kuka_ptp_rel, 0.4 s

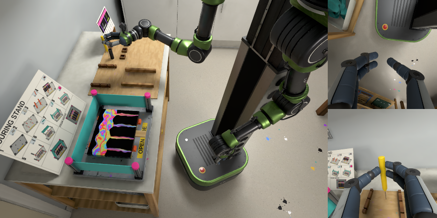R joints 54 -4 103 86 -77 15, 526 -509 1054, 95 -30 -8, -31 -95 -5, 7, tips 0 -11 144, 12 13 146, -12 13 146. L joints 1 -31 94 -1 -100 -1, 147 223 673, 5 0 -100, -100 0 -5, 20, tips 0 19 145, 12 -18 146, -12 -18 146. Torso joints 687. Base. Camera 565 503 1748, -20 -54 -82, -93 37 -2

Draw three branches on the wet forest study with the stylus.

R: PTP_REL {A1 -10.79, A2 -5.00, A3 6.44, A4 -2.04, A5 3.78, A6 5.26}
R: GRIP(0.0)
L: GRIP(19.9)
